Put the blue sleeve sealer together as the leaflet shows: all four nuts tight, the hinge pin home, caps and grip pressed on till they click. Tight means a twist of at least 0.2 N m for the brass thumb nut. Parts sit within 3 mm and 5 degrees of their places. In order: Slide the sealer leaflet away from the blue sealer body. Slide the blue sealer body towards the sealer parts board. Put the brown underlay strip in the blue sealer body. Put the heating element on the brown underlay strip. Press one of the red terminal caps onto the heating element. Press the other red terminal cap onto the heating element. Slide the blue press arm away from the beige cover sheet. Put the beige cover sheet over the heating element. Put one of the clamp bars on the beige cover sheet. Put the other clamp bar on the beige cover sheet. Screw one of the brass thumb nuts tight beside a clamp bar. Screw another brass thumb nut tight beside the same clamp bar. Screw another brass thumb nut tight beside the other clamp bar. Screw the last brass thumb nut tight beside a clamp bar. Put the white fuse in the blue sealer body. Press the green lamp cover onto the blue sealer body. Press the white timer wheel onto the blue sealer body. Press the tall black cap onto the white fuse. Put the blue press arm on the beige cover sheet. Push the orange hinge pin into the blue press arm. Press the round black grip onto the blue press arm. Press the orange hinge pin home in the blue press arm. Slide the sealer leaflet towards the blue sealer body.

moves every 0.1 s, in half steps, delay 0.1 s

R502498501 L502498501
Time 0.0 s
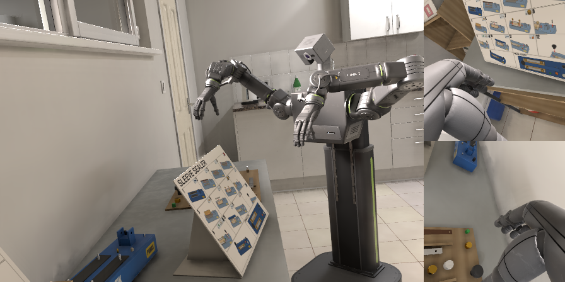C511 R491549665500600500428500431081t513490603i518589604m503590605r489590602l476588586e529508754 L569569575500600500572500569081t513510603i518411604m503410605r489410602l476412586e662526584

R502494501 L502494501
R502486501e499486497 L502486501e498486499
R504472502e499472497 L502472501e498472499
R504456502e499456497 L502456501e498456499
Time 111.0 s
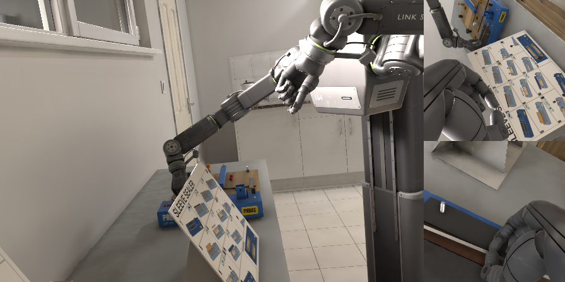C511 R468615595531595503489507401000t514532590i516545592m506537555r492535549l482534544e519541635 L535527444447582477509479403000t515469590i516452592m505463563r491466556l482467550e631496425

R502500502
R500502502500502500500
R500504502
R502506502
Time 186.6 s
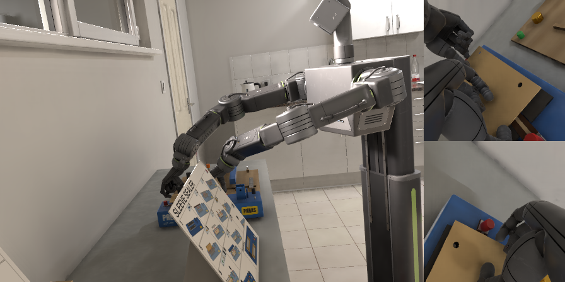C511 R453612598516599498405516528018t514518591i514561591m505537562r492534556l482533550e516542648 L487612593492600504596508473022t514486592i514439592m505463563r491466556l482467550e554546525

Lt500487497
Ri501488495
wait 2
R510500498 L498498498
R510502498
R508504498i501489495 L498500498
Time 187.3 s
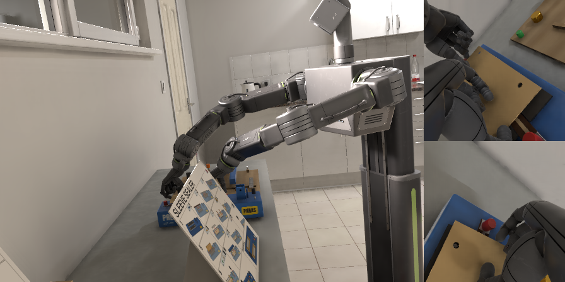C511 R453613598516599498405516528018t514518591i514560591m505537562r492534556l482533550e516542648 L487612593492600504596508473022t514486592i514439592m505463563r491466556l482467550e555547525

R507506496 L498502498
R509506496 L498504498
R509506496 L498504498
R509504496 L498502498
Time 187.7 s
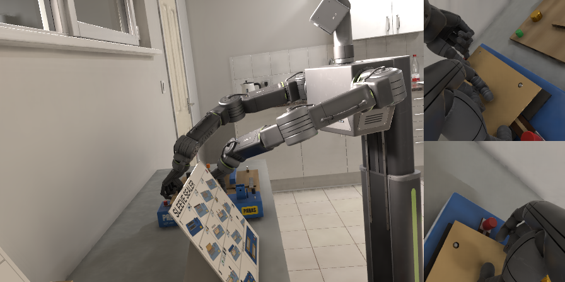C511 R453614598516599498405516528018t514518591i514560591m505537562r492534556l482533550e516543648 L487613593493600504596508473022t514486592i514439592m505463563r491466556l482467550e555547526

R507504496i501489496 L498500498
L498500498
Ri501490496
R509500496i501490497
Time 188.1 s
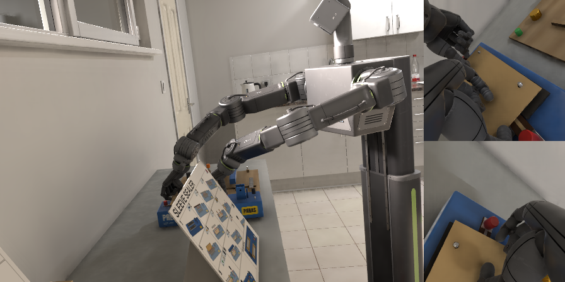C511 R453614598516599498405516528017t514518591i514560591m505537562r492534556l482533550e516543648 L487614593492600504596508473022t514486592i514439592m505463563r491466556l482467550e555548526

Lt501487496
hold
hold
R507504496500500498500 L498500500t500487496
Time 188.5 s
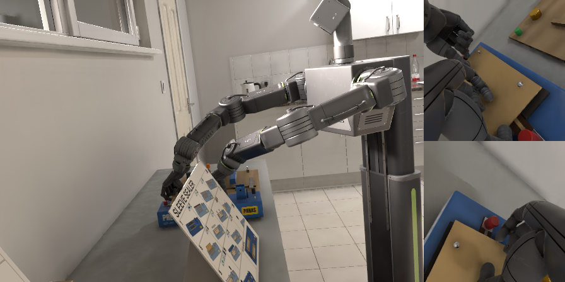C511 R453615598516599498405516528018t514518591i514561592m505537562r492534556l482533550e516543648 L487614593492600504596508473022t515486592i514439592m505463563r491466556l482467550e555548526

R507508496 L498504500500498500500
R507512496 L498508500
R507514496i501490496 L498510500
L500506500500500500500
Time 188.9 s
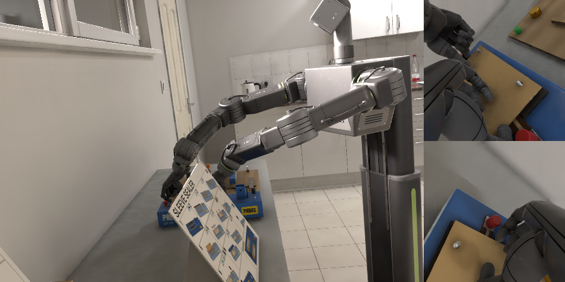C511 R453616598516599497405516528018t514518591i514561592m505537562r492534556l482533550e517544647 L487616593493600504596508473021t515485592i514439592m505463563r491466556l482467550e555549526

hold
R509500496
L498498498500500500500t499488497
hold
hold
